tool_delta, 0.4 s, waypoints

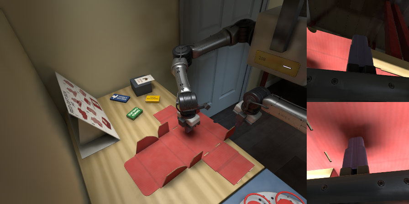R 103 661 612, 6 100 5, 58 0 -82, 0. L 334 637 601, -12 98 17, 57 21 -80, 0. Base. Camera 694, -6 62 78, 99 10 0

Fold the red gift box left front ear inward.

R498499502500499500532 L498500501500500500501 B500500500
